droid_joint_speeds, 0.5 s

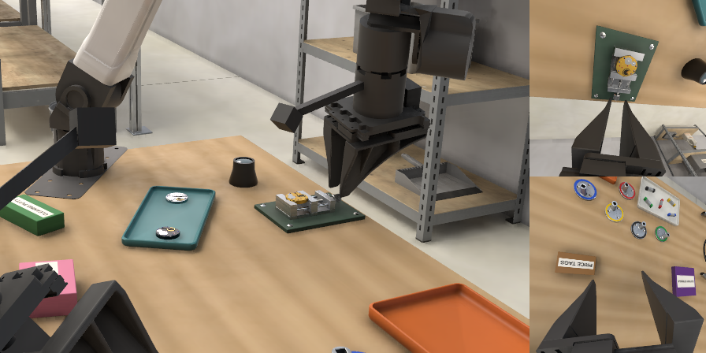R joints -30 -32 143 42 63 92, 313 -312 113, 58 18 -79, 76 -47 44, 75. L joints 9 27 91 64 101 46, 397 250 33, -1 19 -98, -60 78 16, 21. Camera 450 -722 397, -13 93 -35, 99 16 4

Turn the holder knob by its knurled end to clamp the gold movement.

[0.00, 0.00, 0.00, 0.00, 0.00, 0.00, 0.00, 0.15, 0.42, -0.50, 0.48, 0.30, 0.20, 0.73]
